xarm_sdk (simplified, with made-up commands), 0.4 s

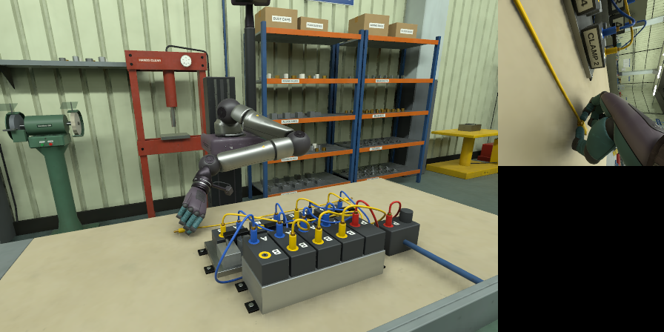R 440 -280 821, -2 -61 -79, 100 -3 1, 3, tips 17 33 106, 18 59 108, 6 44 74, -10 40 66, -21 39 60. Base. Camera 1194 -350 1212, -90 35 -25, 37 93 -3
arm.set_servo_cartesian([440.3, -280.4, 820.9, 179.6, 37.6, 87.9])
arm.set_gripper_position(26)
arm.move_thumb(17.4, 33.4, 106.4)
arm.move_index(18.2, 59.0, 107.9)
arm.move_middle(6.4, 43.7, 74.0)
arm.move_ring(-9.8, 40.0, 66.1)
arm.move_little(-21.4, 39.2, 59.8)
base.move(0.0, 0.0, 0.0)

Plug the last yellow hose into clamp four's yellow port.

arm.set_servo_cartesian([439.3, -280.7, 819.4, 179.9, 37.6, 88.1])
arm.set_gripper_position(1)
arm.move_thumb(22.4, 62.9, 84.0)
arm.move_index(25.5, 32.2, 85.4)
arm.move_middle(6.4, 43.7, 71.0)
arm.move_ring(-9.8, 40.0, 63.1)
arm.move_little(-20.4, 39.2, 56.8)
base.move(-0.1, 0.2, 0.0)
